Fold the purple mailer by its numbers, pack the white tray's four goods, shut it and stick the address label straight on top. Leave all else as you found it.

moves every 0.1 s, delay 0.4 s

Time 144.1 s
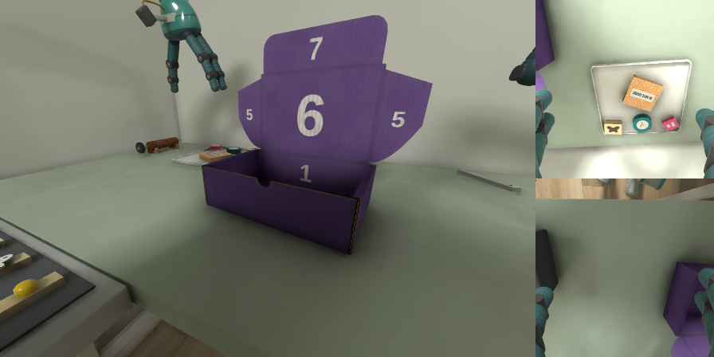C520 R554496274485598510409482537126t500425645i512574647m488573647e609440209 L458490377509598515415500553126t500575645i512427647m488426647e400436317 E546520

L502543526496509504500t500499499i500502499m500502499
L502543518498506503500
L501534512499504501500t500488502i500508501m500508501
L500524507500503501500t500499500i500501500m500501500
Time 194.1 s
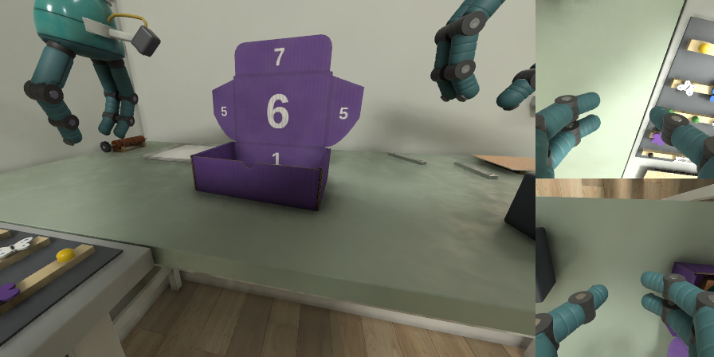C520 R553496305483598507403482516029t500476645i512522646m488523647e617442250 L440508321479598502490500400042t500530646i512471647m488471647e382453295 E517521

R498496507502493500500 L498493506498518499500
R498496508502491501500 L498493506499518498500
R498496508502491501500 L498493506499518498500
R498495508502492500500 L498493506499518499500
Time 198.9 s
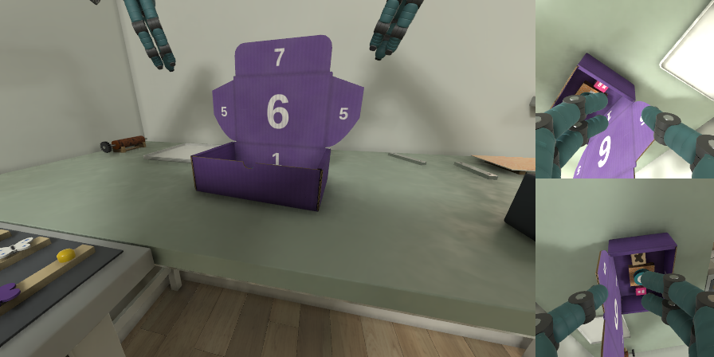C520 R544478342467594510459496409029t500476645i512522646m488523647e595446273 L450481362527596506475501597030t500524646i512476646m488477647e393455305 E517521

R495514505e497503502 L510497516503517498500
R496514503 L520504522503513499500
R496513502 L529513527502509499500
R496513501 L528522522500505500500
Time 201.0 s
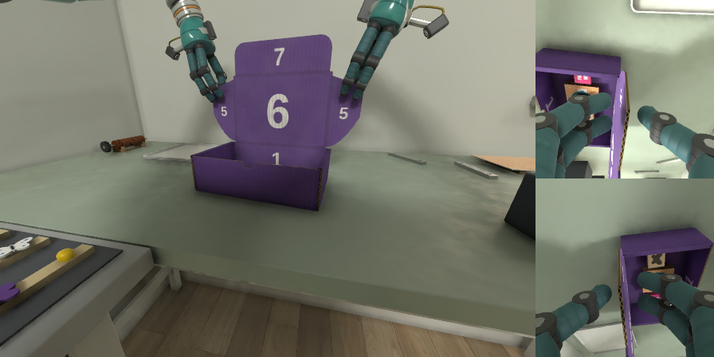C520 R539494353467594510460496408022t500480645i512519646m488519646e586453279 L471495379533594493527498596021t500520646i512481646m488482647e421462319 E517521

Rt500504500i500496500m500495500 Lt500495500i500505500m500506500
Rt500504500i500496500 Lt500495500i500505500m500506500
Rt500505500i500496500m500495500 Lt500495500i500505500m500500499
Rt500499500i500496500m500495500 Lt500500499i500505500m500500499
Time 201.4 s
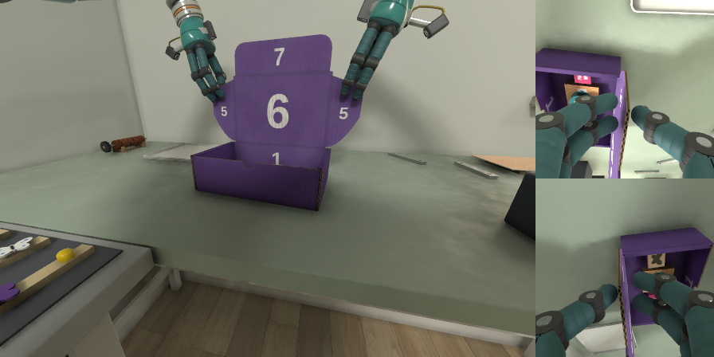C520 R539494353467594510460496408011t500486645i512515646m488514646e586453279 L471495379533594493527498596010t500514646i512486647m488488647e421462319 E517521

Ri500496500m500498500 Lt500495497i500503498m500507497
Ri500496501m500500499 Lt500491495i500506497m500511496
Rt500502499i500501500m500498499 Lt500486493i500508495m500512495
Rt500507497i500498498m500495498 Lm500511496
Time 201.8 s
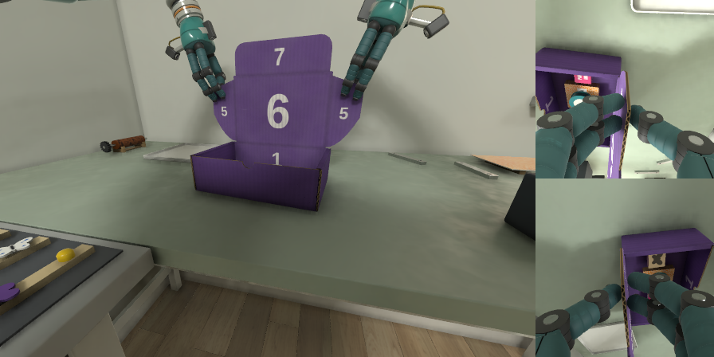C520 R539494353467594510460496408002t500490646i512510646m488509647e586453279 L471495379533594493527498596001t500509646i512492647m488491648e420462319 E517521

Rt500511496i500494497m500491497 Lt500487494
Rt500513495i500492496m500490496 L500500500i500507497
R500500500500501500500m500490496
R499500499500503500500 L500500498499497501500
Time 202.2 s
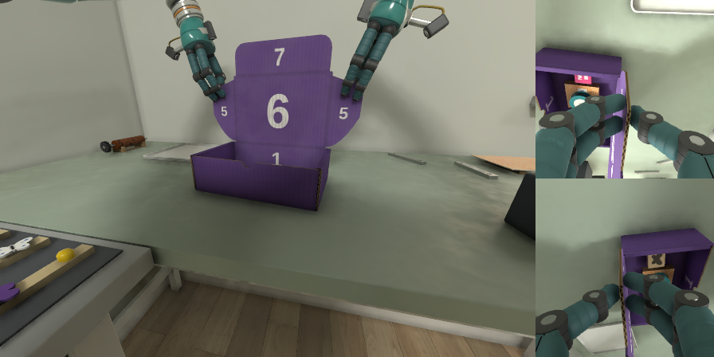C520 R539494353467594510460496408002t500488645i512507647m488507646e586453279 L471495379533594493527498596000t500509645i512494646m488493646e421462319 E517521

R498500497499507500500 L500500497497494502500
R497500496498511500500m500489495 L500500495496490502500
R497500496498515500500 L500500493495486502500
R496500495497517500500 L500500492495484503500e491497497
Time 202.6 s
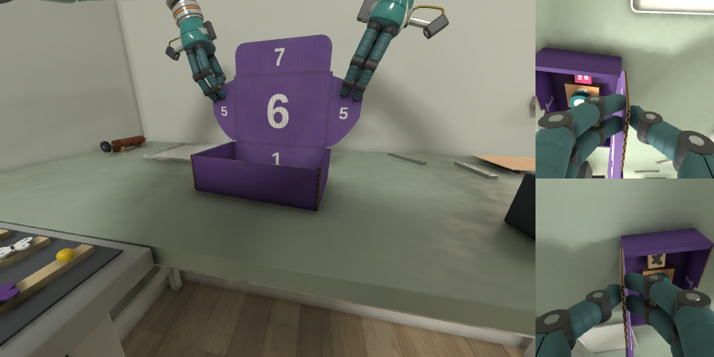C520 R539494353467594510460496409000t500491645i512506646m488506646e586453279 L471495379533594493527498596000t500508645i512493646m488493647e421462319 E517521

R495500495496518500500 L501500492495483503500
R494500495497518500500e503493497 L501499492495483502500
R494500496497518500500 L502500492496482502500
R493500496496518500500 L503500493497482502500
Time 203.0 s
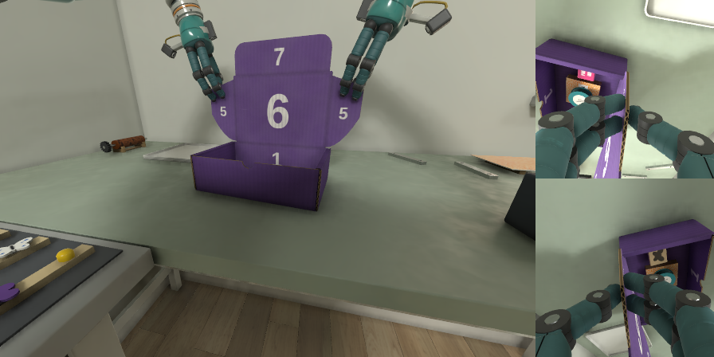C520 R538494352469594513446494416000t500491645i512506645m488507646e589452278 L470495377532595492513504599000t500508645i512494646m488493647e419462319 E517521

R493500496496518500500 L503500493497482502500
R493500497496518501500 L504500493497482502500
R493500498496518501500 L505500494497482502500
R492500498496518501500 L505500494496482502500
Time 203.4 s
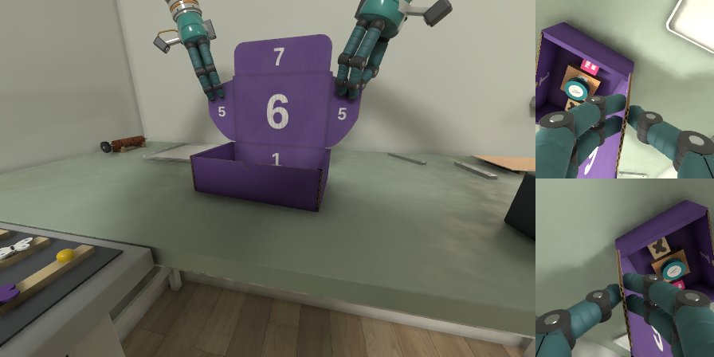C520 R537494350473595516428491432000t500491645i512505645m488507646e590450277 L470495375530595494490510599000t500508645i512494646m488492647e415461317 E517521

R492500498496518501500e494492501 L505500494496482502500
R492501498496518501500 L505500494496482502500
R493501499496518501500 L505501495496482502500
R493501500495518501500 L505501496496483502500
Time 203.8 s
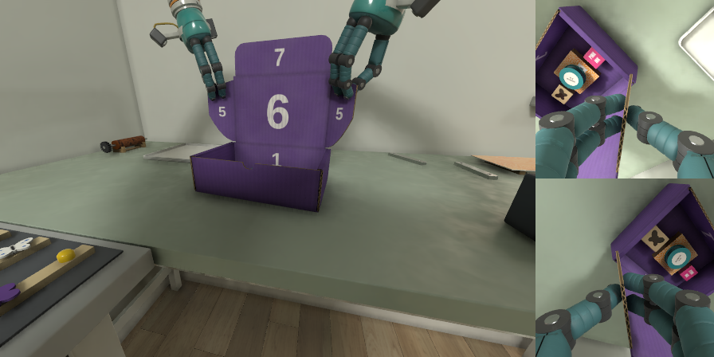C520 R534494348477596518410486458000t500491645i512505645m488506646e589449277 L471495372528596498460513591000t500508645i512494646m488493647e412462316 E517521

R493501500495518501500 L506501496496483502500t500488495m500511495
R493501500495517501500 L506501496495482502500
R493501501495517501500 L506501496495482502500
R493502500495518502500 L506502496496482501500
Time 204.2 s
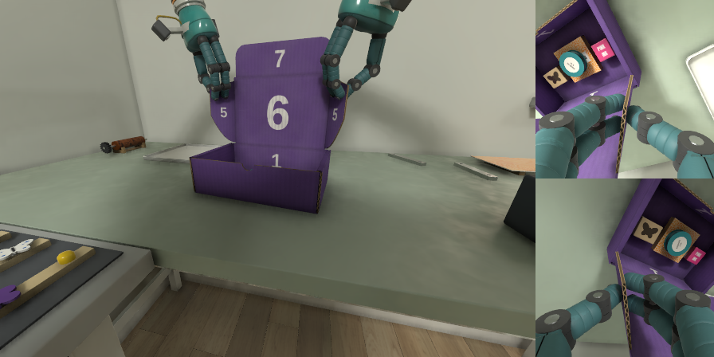C520 R531494347480596518403483484000t500491645i512506645m488506646e587446277 L472496369525597500436516575000t500508645i512494646m488493647e411462316 E517521

R493502500496518502500 L506502496496482501500
R493502500497518501500 L505502496497482501500
R493503499499518501500e496494500 L505503495498483500500e495498498
R492505495503515500500 L502505492502486498500
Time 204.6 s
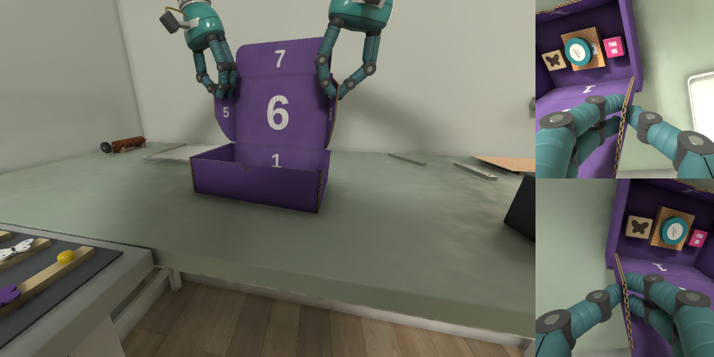C520 R528494348483597516403481512000t500491645i512506645m488506646e583445279 L475495367522598500418518555000t500508645i512494646m488493647e412461316 E517521

R492508491507510498500 L499508488507490496500
R493511487512505496500 L496511486512495494500
R494513484515502495500 L493513485515499494500
R495515483516500494500 L493515484516501494500
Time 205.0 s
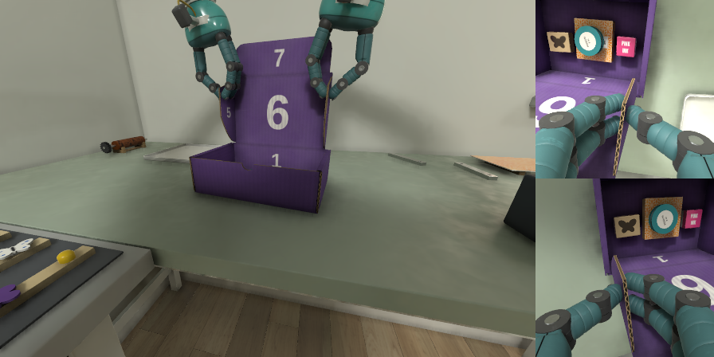C520 R525494347485597517410479538000t500491645i512506646m488506646e581443279 L477495365521598503407519530000t500508645i512494646m488493646e412460316 E517521

R495516484516498493500 L493516485516502494500
R495518485515496492500 L493518487516503495500
R497519487515496492500 L493519488517504496500
R498520488516496492500e495499502 L494519489517504496500
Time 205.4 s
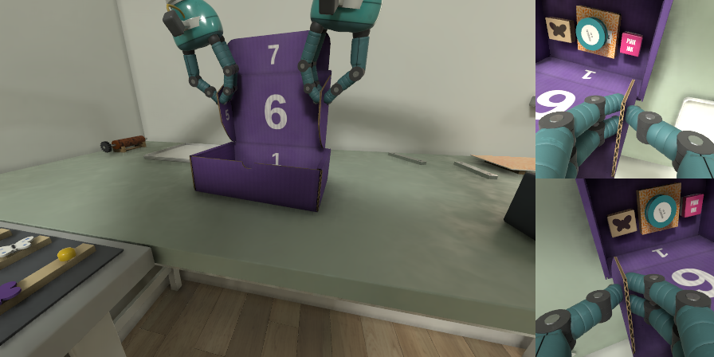C520 R522496342493593535413477544000t500491645i512506646m488506646e586440277 L475498360528594522406522526000t500508645i512493646m488493647e398461309 E517521

R498520489516497492500e491502505 L494520490517503496500
R498521490515498491500e489509509 L495520491517503496500
R498521492515498492500 L496521492516503496500
R498518494513498493500 L497518494514502496500
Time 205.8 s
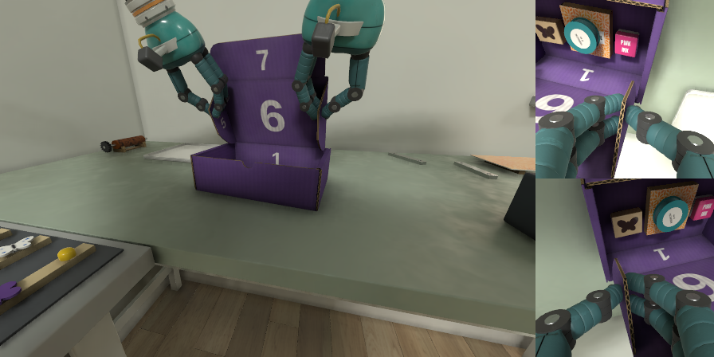C520 R520502336501582557409478534000t500491645i512506646m488506646e587438275 L473504354536582544409521535000t500508645i512493646m488492647e384460298 E517521

R499515495510498494500 L498515495511502497500
R499510497507499496500 L498509497507501499500
R500506499 L499505498503500500500
R500503500501500500500 L500503499501500500500
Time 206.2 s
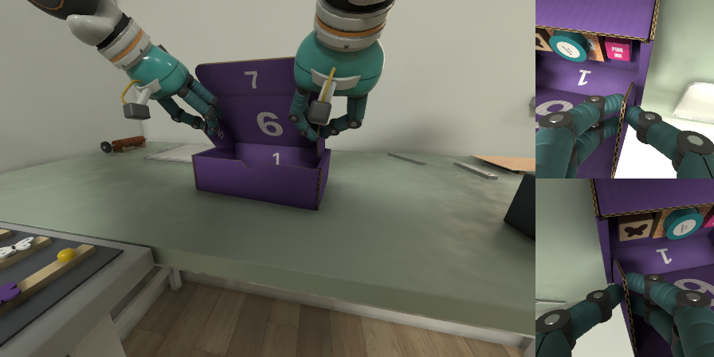C520 R519510332508566575405482526000t500491645i512506646m488507646e582441278 L471512350543566561412517544000t500508645i512493646m488492647e376460289 E517521

hold
hold
hold
Rt500505498i500497499m500494498
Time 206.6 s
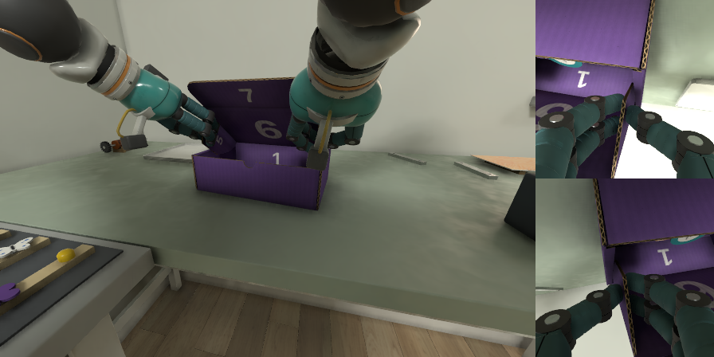C520 R519514330510556582404485522000t500491645i512506646m488507646e579446281 L470515348546557568413514547000t500508645i512493646m488493647e374463287 E517521

Rt500499500i500499500m500499500
Rt500499500i500501500m500501500
Rt500498500i500503500m500503500
Rt500497500i500505500m500504500
Rt500492500i500509500m500509500
Rt500487500i500512500m500512500
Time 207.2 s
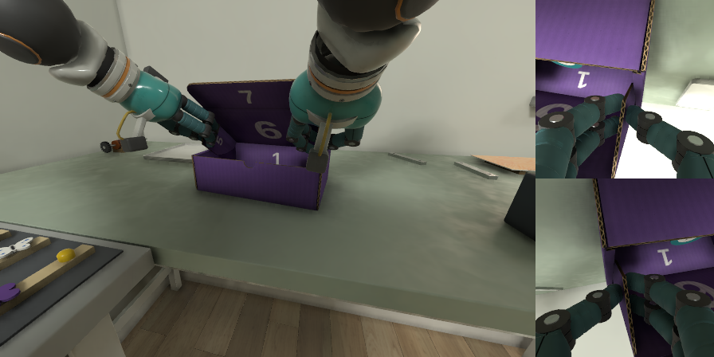C520 R519514330510556582404485522000t500491645i512507646m488507646e578446281 L470516348546557568413514547000t500508645i512493646m488493647e374463287 E517521

Rt500491500m500510500
hold
hold
R500499499499499500500
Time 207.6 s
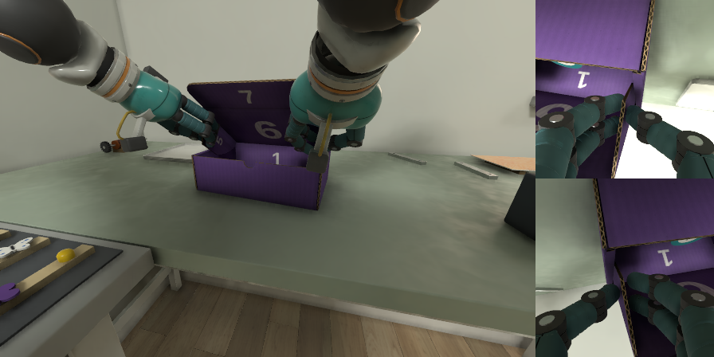C520 R519514330510556582404485522009t500486645i512512646m488512646e578446281 L470516348546557568413514547000t500508645i512493646m488493647e374463287 E517521

R500496496498497501500i500501500m500501500
R501492492496495502500
R501488488494493503500
R506487486493492506500
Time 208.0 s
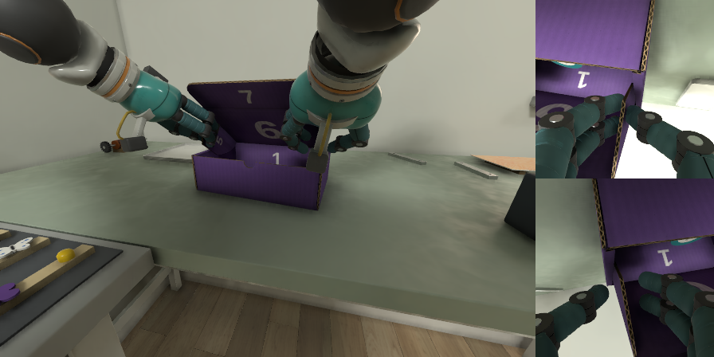C520 R519514330510556582404485522027t500477645i512521646m488521646e578446281 L470516348546557568413514547000t500508645i512493646m488493647e374463287 E517521

R516487486494491508500e540487474
R527489488495491509500 Lt500489495i500508496m500513495
R536493491496492509500
R531497494498494508500
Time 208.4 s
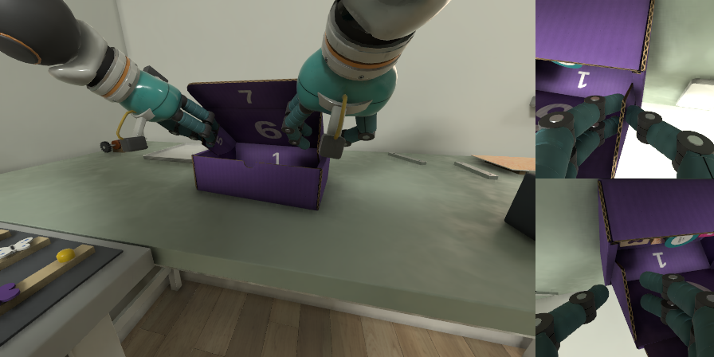C520 R519511327503561579403483516028t500477645i512522646m488522646e584442278 L470516348546557568413514548000t500508645i512493646m488493647e374463287 E517521

R515498497
hold
hold
R500500501500500500500
